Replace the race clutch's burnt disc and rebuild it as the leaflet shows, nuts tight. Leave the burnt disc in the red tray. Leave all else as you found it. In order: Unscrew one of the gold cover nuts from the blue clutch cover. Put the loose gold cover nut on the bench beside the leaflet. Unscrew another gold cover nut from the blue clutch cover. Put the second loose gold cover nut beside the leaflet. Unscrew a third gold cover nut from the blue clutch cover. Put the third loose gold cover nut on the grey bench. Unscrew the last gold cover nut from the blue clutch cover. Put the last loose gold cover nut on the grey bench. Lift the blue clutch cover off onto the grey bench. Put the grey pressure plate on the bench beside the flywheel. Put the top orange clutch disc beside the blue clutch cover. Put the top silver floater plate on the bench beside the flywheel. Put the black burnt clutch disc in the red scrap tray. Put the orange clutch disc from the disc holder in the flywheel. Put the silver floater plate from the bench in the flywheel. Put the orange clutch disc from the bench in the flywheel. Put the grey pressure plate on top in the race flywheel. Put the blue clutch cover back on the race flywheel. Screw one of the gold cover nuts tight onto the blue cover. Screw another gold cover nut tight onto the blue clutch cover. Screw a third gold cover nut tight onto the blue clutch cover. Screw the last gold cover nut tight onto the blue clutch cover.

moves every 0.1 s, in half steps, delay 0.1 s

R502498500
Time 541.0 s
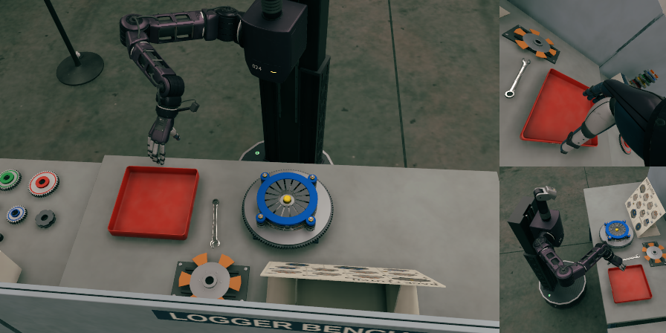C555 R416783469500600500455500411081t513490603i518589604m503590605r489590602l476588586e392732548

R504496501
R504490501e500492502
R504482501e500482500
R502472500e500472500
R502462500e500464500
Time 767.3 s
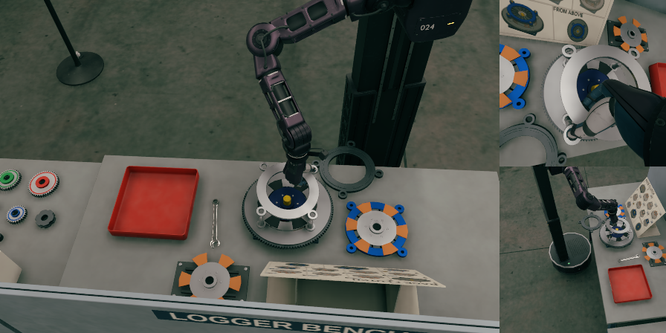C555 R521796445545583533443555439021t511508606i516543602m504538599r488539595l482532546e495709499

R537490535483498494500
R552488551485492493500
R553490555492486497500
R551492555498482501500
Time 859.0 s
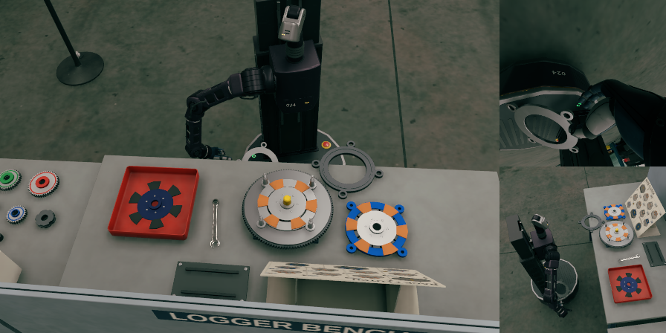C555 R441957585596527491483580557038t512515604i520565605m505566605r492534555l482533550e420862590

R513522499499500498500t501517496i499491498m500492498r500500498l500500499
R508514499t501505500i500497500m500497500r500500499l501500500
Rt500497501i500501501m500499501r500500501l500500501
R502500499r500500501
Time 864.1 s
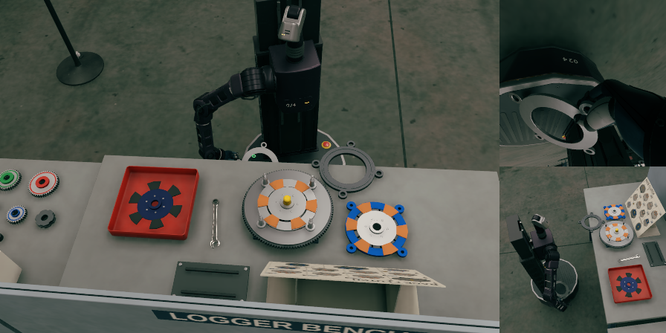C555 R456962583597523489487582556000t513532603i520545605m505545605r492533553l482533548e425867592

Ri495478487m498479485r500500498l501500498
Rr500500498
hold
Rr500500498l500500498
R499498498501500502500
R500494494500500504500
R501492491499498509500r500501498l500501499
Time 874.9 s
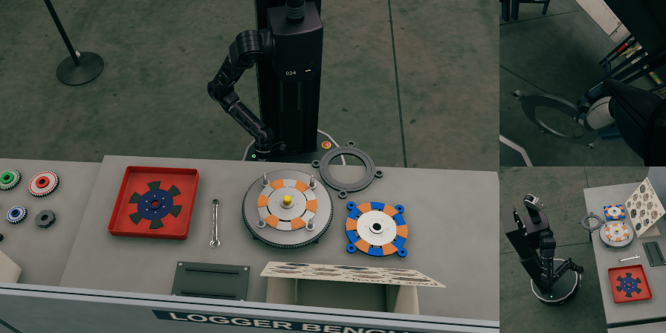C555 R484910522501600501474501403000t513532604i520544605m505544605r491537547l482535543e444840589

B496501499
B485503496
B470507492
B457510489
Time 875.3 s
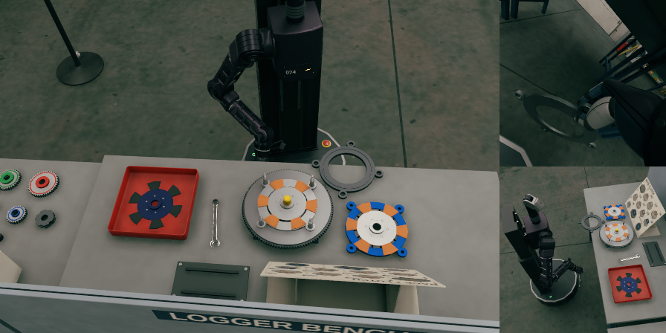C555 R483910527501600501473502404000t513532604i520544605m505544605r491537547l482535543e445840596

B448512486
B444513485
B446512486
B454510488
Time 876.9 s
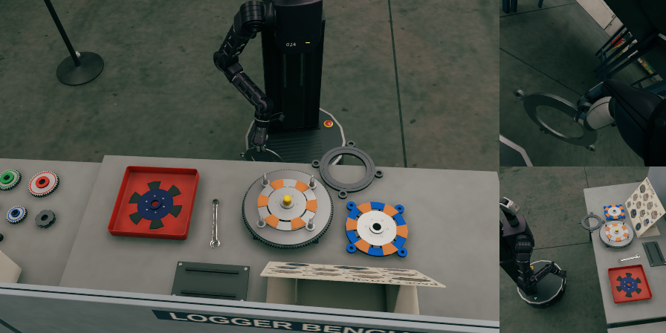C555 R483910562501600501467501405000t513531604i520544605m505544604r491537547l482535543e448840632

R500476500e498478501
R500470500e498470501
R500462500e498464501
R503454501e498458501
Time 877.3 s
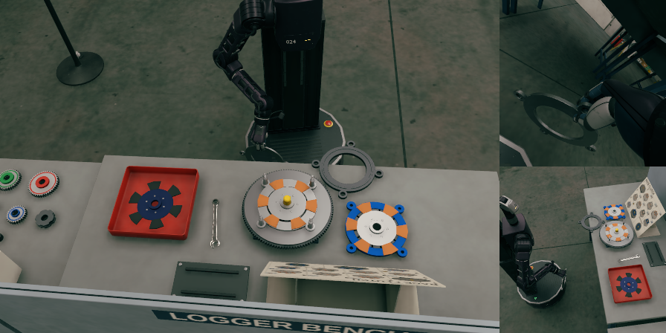C555 R483906562501600501467501405000t513531604i520544605m505544604r491537547l482535543e448837632

R502446499e497452499
R502442499e496450500
R502438499e494450501
R501440502e495450503
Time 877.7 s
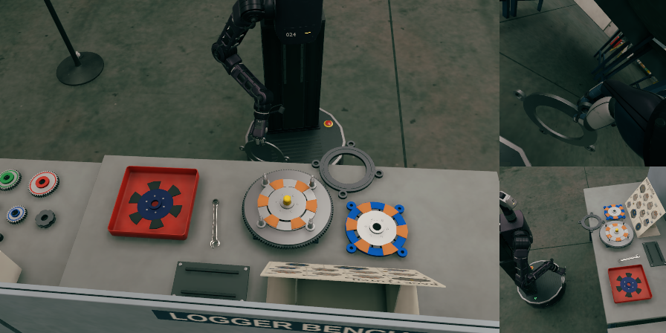C555 R483896562502600501467501405000t513531604i520544605m505544604r491537547l482535543e448828632

R501446502e496452502
R502452499e498454501
R502450499e497454499
R502450499e497454499
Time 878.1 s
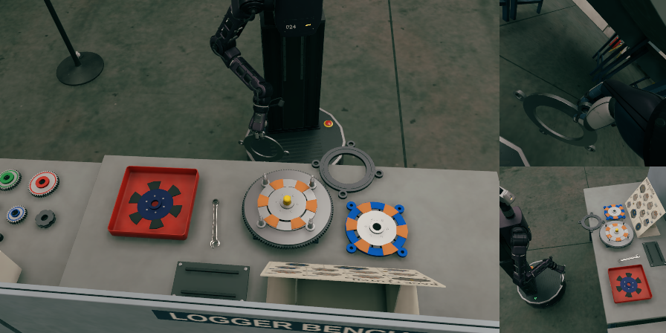C555 R483887562501600501467501405000t513531604i520544605m505544604r491537547l482535543e448819633

R502450499e498454501
R503452501e500454500
R502448499e498452501
R502450499e497452499
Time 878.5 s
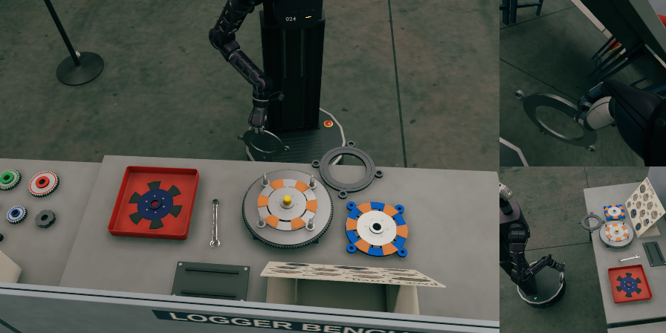C555 R483878562502600501467501405000t513531604i520544605m505544604r491537547l482535543e448811632

R502452499e497452499
R503450501e498452501
R500448500e498452501
R500448500e498452501
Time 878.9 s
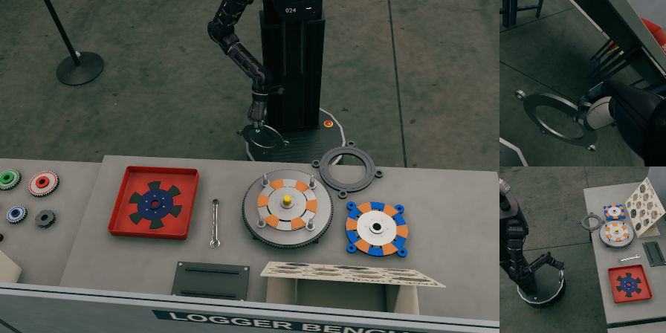C555 R483868562501600501467501405000t513531604i520544605m505544604r491537547l482535543e448799632

R502446499e496452500
R503452501e497454499
R502450499e497454499
R502450499e498452501
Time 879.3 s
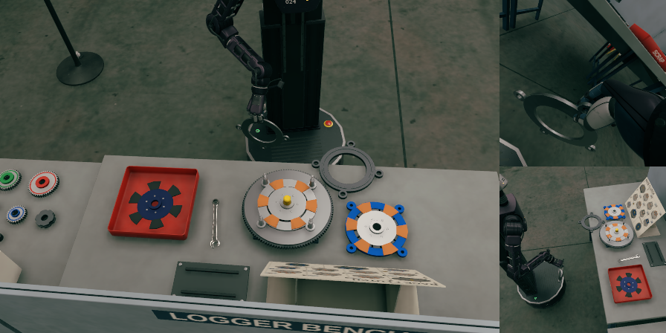C555 R483859562501600501467501405000t513531604i520544605m505544604r491537547l482535543e448791632

R502448499e498452501
R503448501e498452501
R503450501e497452499
R502448499e497452499
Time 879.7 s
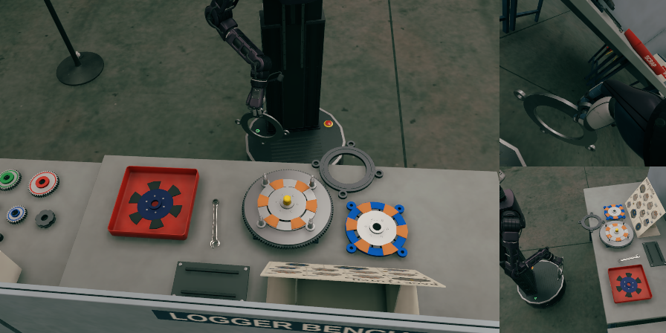C555 R483851562502600501467501405000t513531604i520544605m505544604r491537547l482535543e448784632

R500450500e497452499
R500448500e498452501
R503450501e498452501
R502448499e497452499
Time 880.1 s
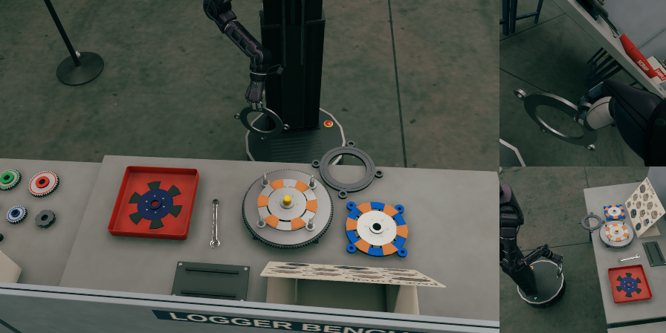C555 R483841562501600501467501405000t513531604i520544605m505544604r491537547l482535543e448773633

R502448499e497452499
R502448499e497452499
R503450501e498452501
R503450501e498452501
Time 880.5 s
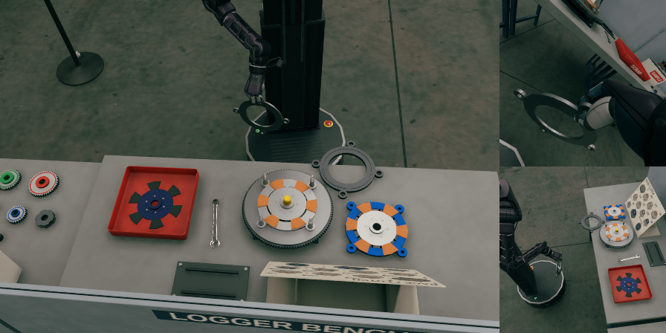C555 R483833562501600501467501405000t513531604i520544605m505544604r491537547l482535543e448766632

R502448499e498452501
R502448499e497452499
R502448499t505540472m498479484e497452499
R503452501e497452499
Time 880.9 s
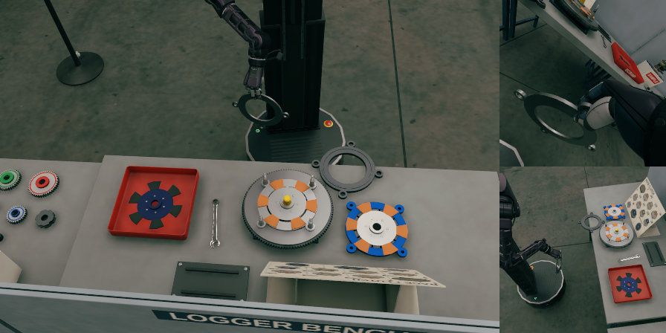C555 R483824562502600501467501405000t513531604i520544605m505544604r491537547l482535543e448757632

R503458501e500454500
R502466499e502460499
R502474499e501474497
R502482499e499486498
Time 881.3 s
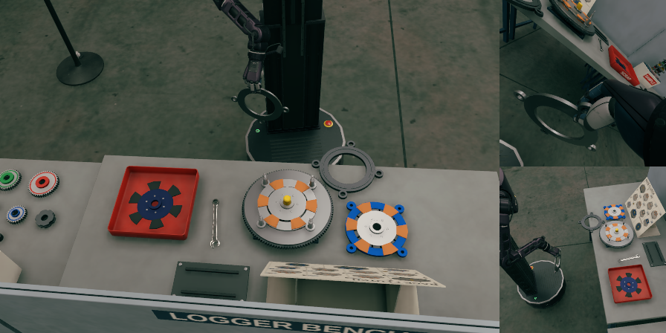C555 R483817562502600501467501405000t513531604i520544605m505544604r491537547l482535543e448747632

Re497494499
hold
hold
R495478471500498500500
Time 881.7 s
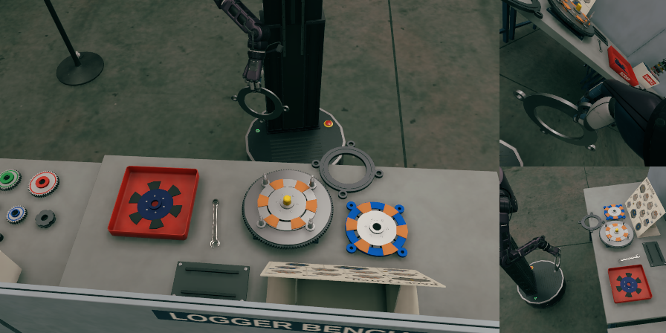C555 R483816562502600501467501405000t513531604i520544605m505544604r491537547l482535543e448747632

R488460444
R485450423498496501500
R484450421
R484450421499496503500
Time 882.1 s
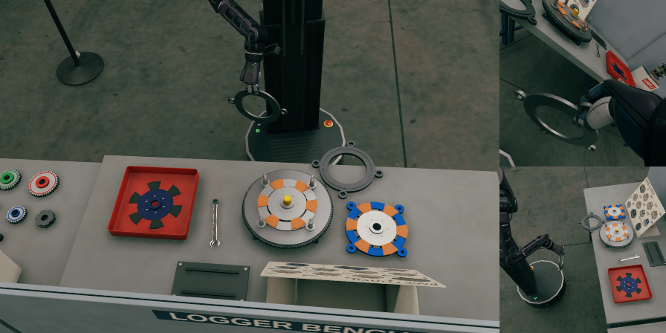C555 R480811552501600500469501405000t513531604i520544605m505544604r491537547l482535543e446747626

R486450425501496502500
R487448426e480494436
R485446427498496501500e478490437
R483440428e479488439
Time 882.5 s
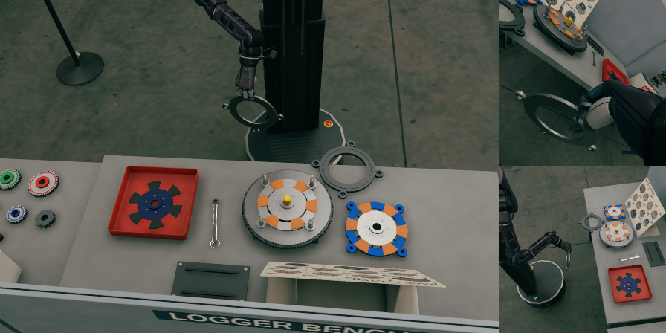C555 R476801536500600500472500404000t513531604i520544605m505544604r491537547l482535543e442746612

R481436429500496500500
R480430432
R481428434500498500500
R482426435498498501500
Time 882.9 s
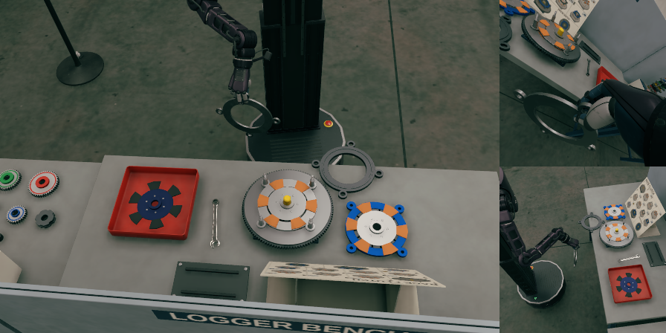C555 R472789522500600500473501404000t513531604i520544605m505544604r491537547l482535543e439744601

R482426435498498501500
R479426434500498500500
R481430438500498500500
R490452461500498500500
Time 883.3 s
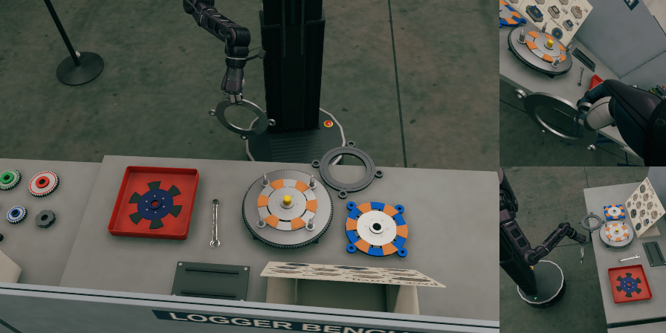C555 R468776509500600500475500403000t513531604i520544605m505544604r491537547l482535543e438740590

R497476486
hold
hold
R502492504
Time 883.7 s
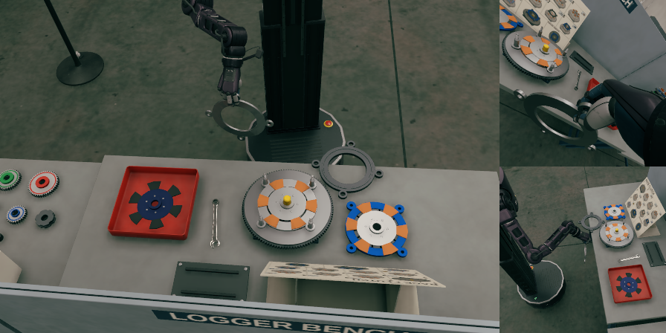C555 R467774507500600500475500403000t513531604i520544605m505544604r491537547l482535543e438739588

hold
hold
hold
R504492503
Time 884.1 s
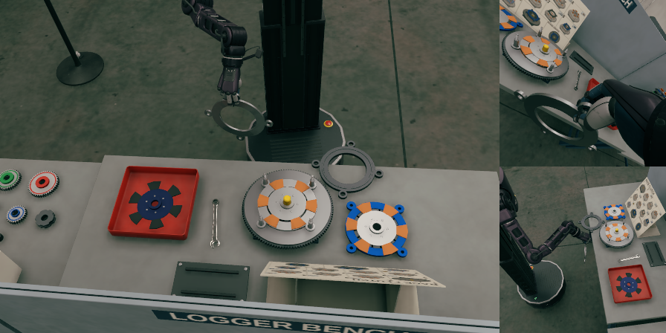C555 R467774507500600500475500403000t513531604i520544605m505544604r491537547l482535543e438739588

hold
hold
hold
R494492474
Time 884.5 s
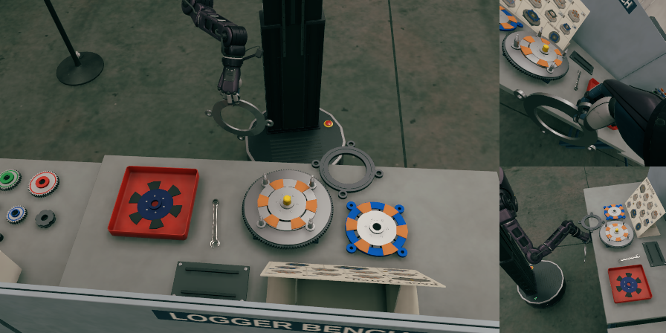C555 R467774507500600500475500403000t513531604i520544605m505544604r491537547l482535543e438739588

R485492447
R482492426
R482494426
R484494426
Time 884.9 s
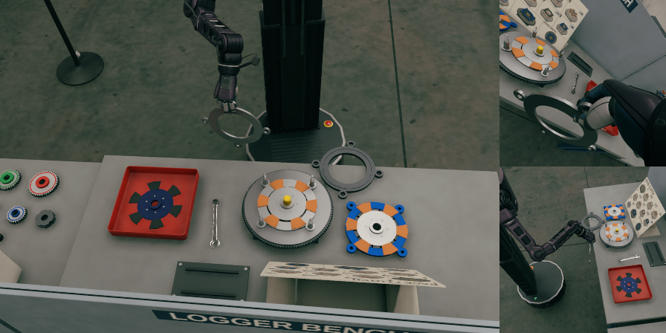C555 R464774497500600501475501403000t513531604i520544605m505544604r491537547l482535543e440738582

R483492428
R484490430
R485492432
R489494441
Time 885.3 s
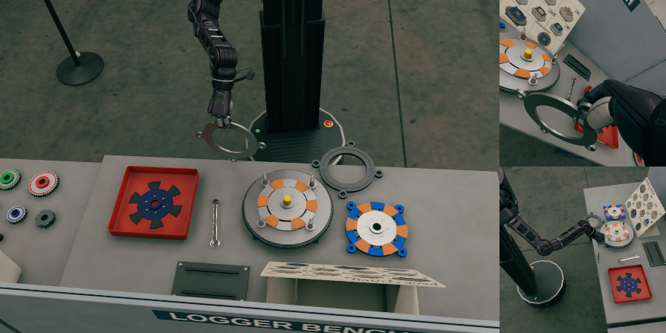C555 R460774481500600501475501403000t513531604i520544605m505544604r491537547l482535543e446734568

R492496453
R496498460
R498500463
R501500475
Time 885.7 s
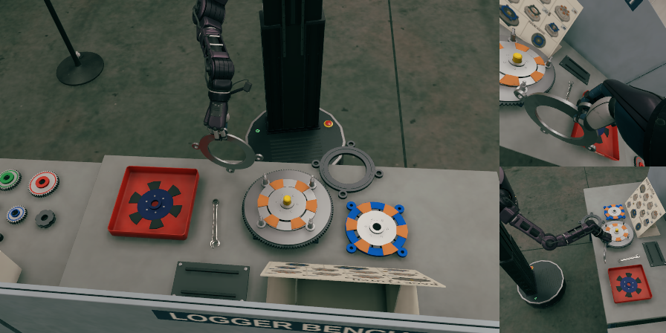C555 R459775473500600501476501403000t513531604i520544605m505544604r491537547l482535543e450731563

R503500488
R503502496
R500502500
hold
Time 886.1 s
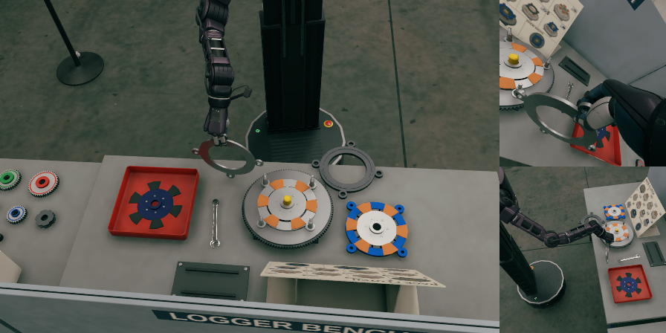C555 R458777469500600501475501403000t513531604i520544605m505544604r491537547l482535543e453729559

R503494501
hold
hold
hold
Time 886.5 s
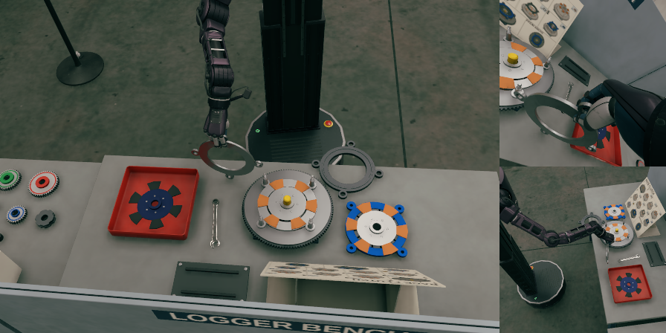C555 R458777469500600500475500403000t513531604i520544605m505544604r491537547l482535543e453729559

hold
hold
R503492505
R503492507
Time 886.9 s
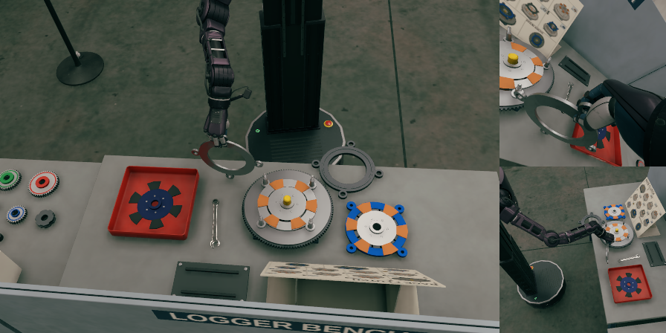C555 R458777469500600500475500403000t513531604i520544605m505544604r491537547l482535543e453729559

hold
hold
hold
R502494504
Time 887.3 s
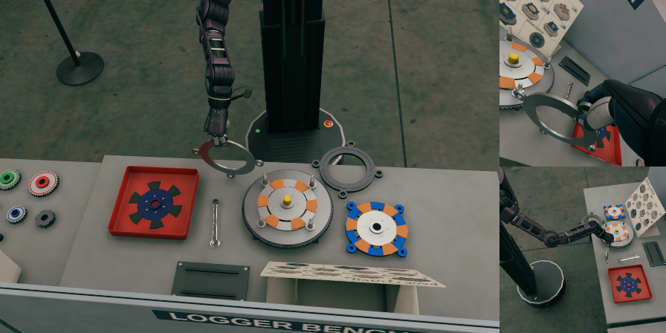C555 R459777469500600500475500403000t513531604i520544605m505544604r491537547l482535543e453730559

R502498504
R503500505
R503498507498500501500
hold
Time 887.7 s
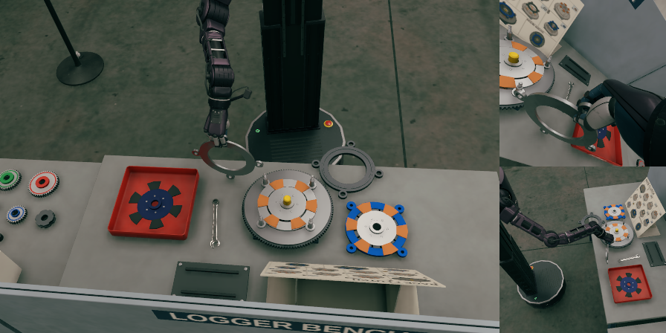C555 R458778470500600500475500403000t513531604i520544605m505544604r491537547l482535543e453730559

hold
hold
R506494522492500502500
R510494539487500504500e471524545
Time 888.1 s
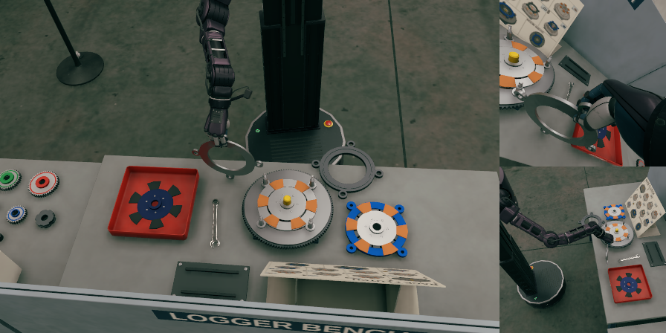C555 R459778470500600499475499403000t513531604i520544605m505544604r491537547l482535543e453730560

R511494550484500503500e465530557
R512494548484500503500e473524551
R512496543484500503500e479524548
R513498540484500503500e483522548
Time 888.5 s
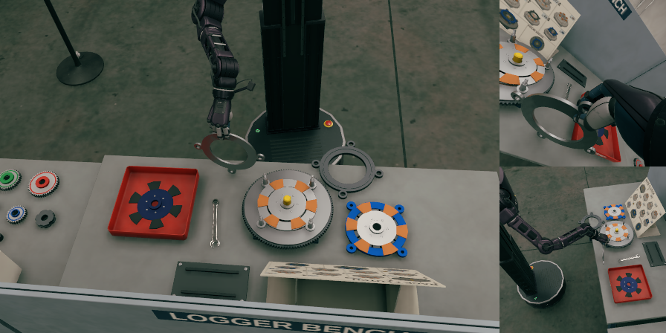C555 R460779478497599489475488404000t513531604i520544605m505544604r491537547l482535543e448736569

R511500546482500504500e484524554
R513504554480500505500e487528564
R514506562478500506500e489530570
R515506559478500506500e495526567
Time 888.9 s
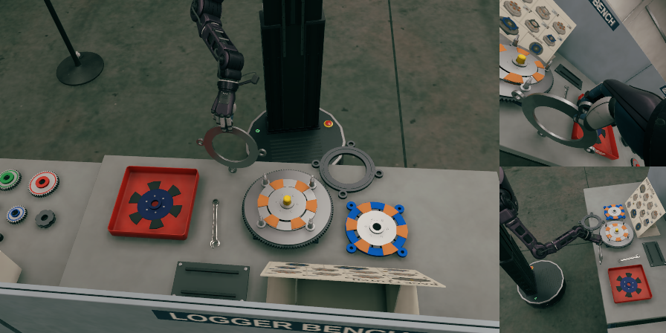C555 R462780488494597475476474406000t513531604i520544605m505544604r491537547l482535543e445742584

R509506538e497516544
R508500516494500501500e500506518
R504498503e499500503
Re498498501
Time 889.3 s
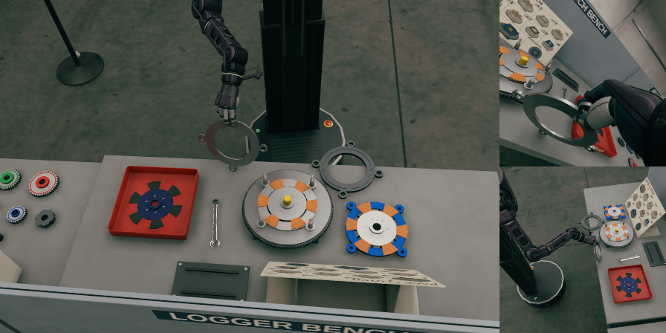C555 R464781492492595469476468408000t513531604i520544605m505544604r491537547l482535543e445744589

hold
R503500516495500503500
R508506539485500505500
R515514559474500506500
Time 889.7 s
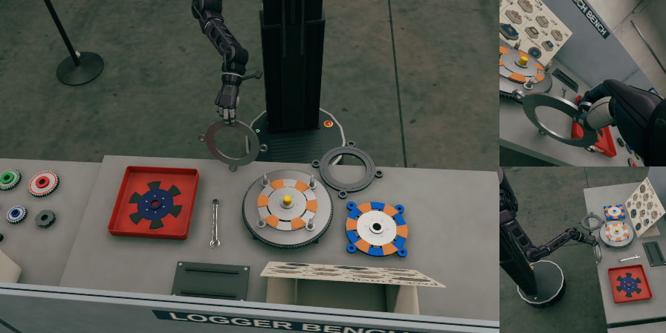C555 R464781494491593465477464410000t513531604i520544605m505544604r491537547l482535543e445745593

R519524571466500508500e530534594
R520530573462502509500e549536601
R518536569462502509500
R517542563463500511500
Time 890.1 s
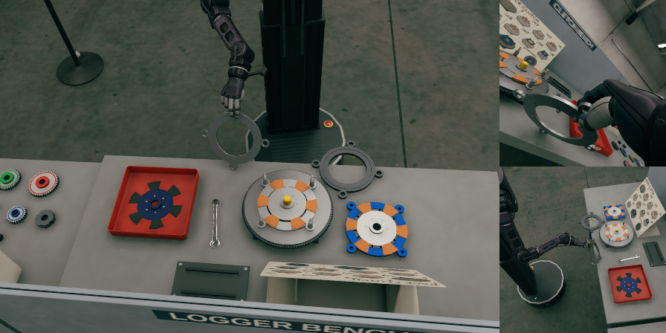C555 R466786505487584447478445419000t513531604i520544604m505544604r491537547l482535543e450750607

R515550559468500511500e562518563
R515544548473500509500t507540471m498480485e529506533
R510522524e504500509
Re503500501
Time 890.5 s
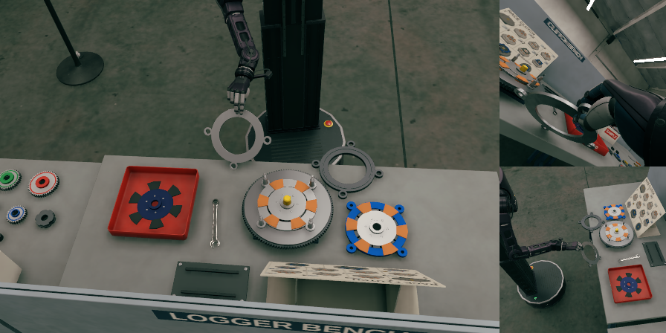C555 R469794515482570431482429432000t513531604i520544604m505543604r491537547l482535543e462754620

R502498499498500501500
hold
hold
R503506507495500503500
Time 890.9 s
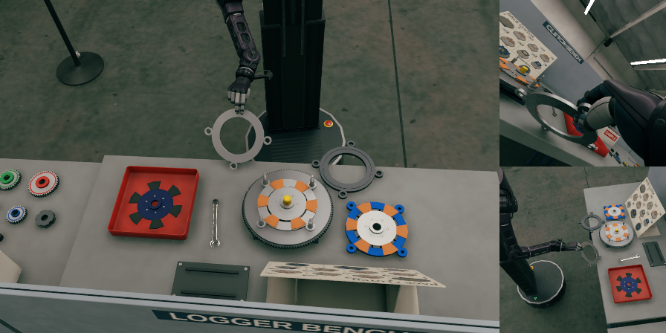C555 R469794515482569430482428433000t513531604i520544604m505543604r491537547l482535543e462754620

R506516517488500503500
R507524523484500503500
R507526523482500504500
R508528521483500506500
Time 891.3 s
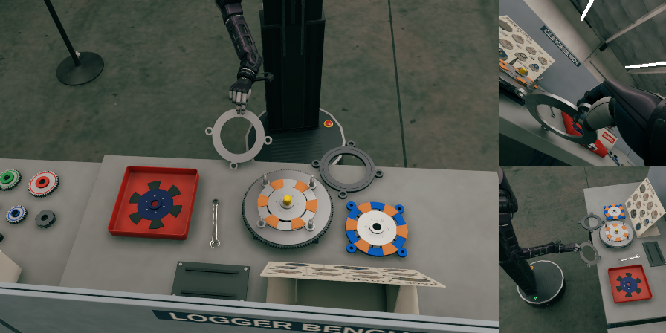C555 R470798518480562424484422440000t513531604i520544604m505543604r491537547l482535543e460754619

R509530518485500505500
R508530516486500503500
R506530517486500503500t506541471m498481486
R505520511
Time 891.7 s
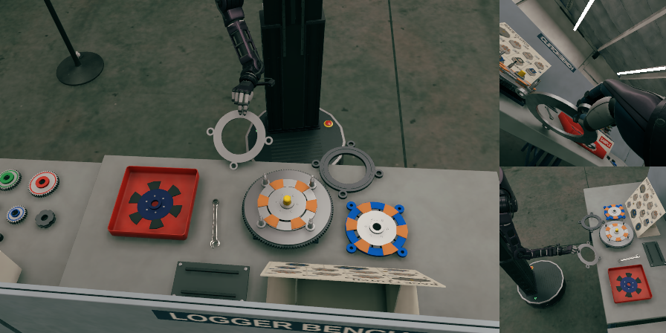C555 R471803521479554418486416448000t513531604i520543604m505543604r491537547l482535543e462755615

R504508503496500502500
R502500499
hold
hold
hold
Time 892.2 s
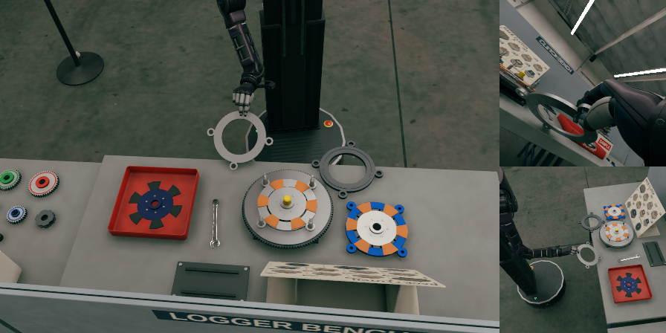C555 R471805522479551417487414450000t513531604i520543604m505543604r491537547l482535543e464755613

hold
R501500497
R501502497
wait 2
Ri495481489m498481487
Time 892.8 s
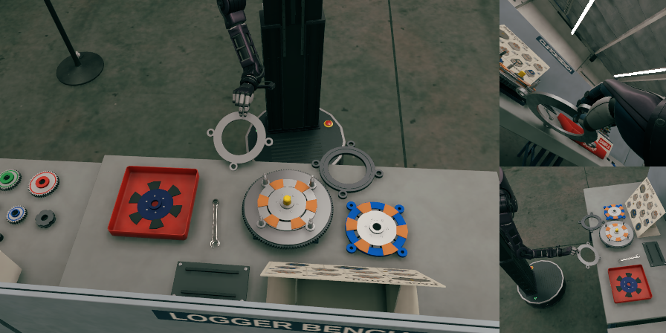C555 R471806522479551417487414450000t513531604i520543604m505543604r491537547l482535543e464755612

R502498499
hold
hold
Re497506508
Re494512514
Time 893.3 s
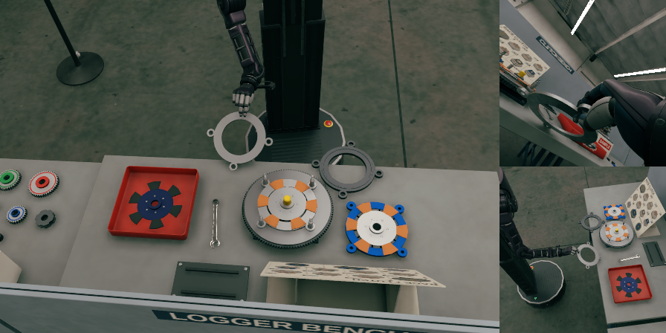C555 R471806522479551417487414450000t513531604i519543604m505543604r491537547l482535543e464755612

Re491516518
Re489518519
R502496499e487522520
Re486526522
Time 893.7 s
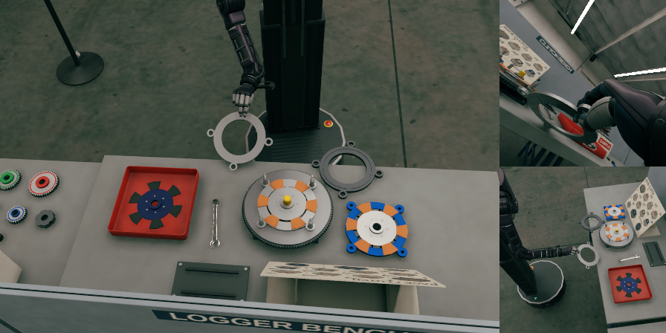C555 R471806522479552417487414450000t513531604i519543604m505543604r491537547l482535543e462759616

Re487528524
Re487530524
R503498501e487534524
Re488538526
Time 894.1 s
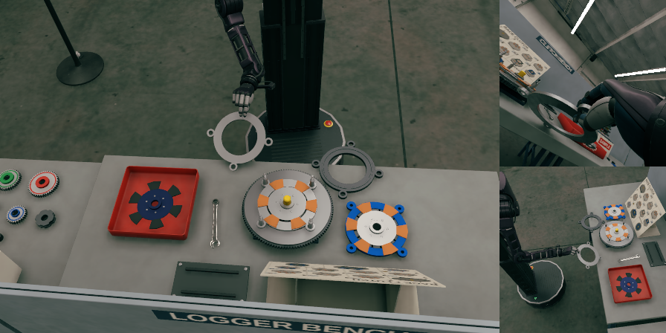C555 R471806522479552417487414450000t513531604i519543604m505543604r491537547l482535543e460763619

Re491540527
Re492540524
Re493540521
Re495540522
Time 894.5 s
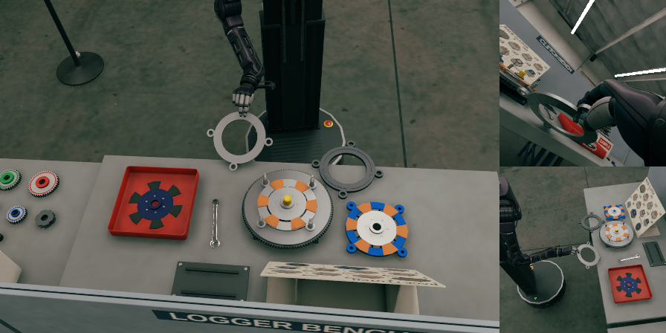C555 R471805522479552417487414450000t513531604i519543604m505543604r491537547l482535543e458773625

Re497540521
Re498540519
Re500540518
Re502542517
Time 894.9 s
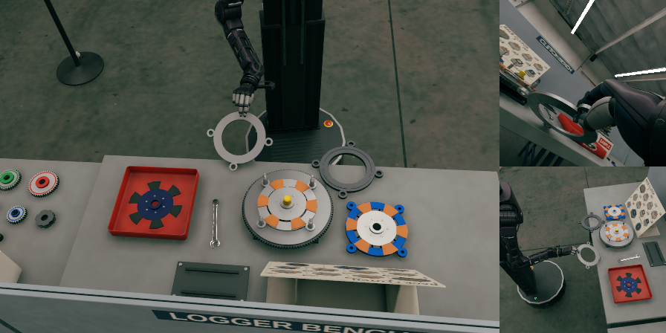C555 R471805522479552417487414450000t513531604i519543604m505543604r491537547l482535543e458781628

Re502544517
Re503546516
Re505546515
Re506546513
